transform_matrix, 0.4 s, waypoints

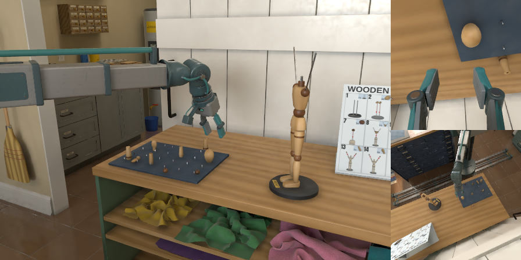R 759 -428 126, 41 -8 -91, 18 98 0, 44. Base. Camera -230 -880 474, 84 45 -30, 46 -89 -2
matrix: -0.892 0.183 0.414 0.759 0.164 0.983 -0.081 -0.428 -0.422 -0.004 -0.907 0.126; gripper: 0.044
base: 0.000 0.000 0.000

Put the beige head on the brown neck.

matrix: -0.892 0.182 0.414 0.768 0.164 0.983 -0.079 -0.403 -0.422 -0.002 -0.907 0.081
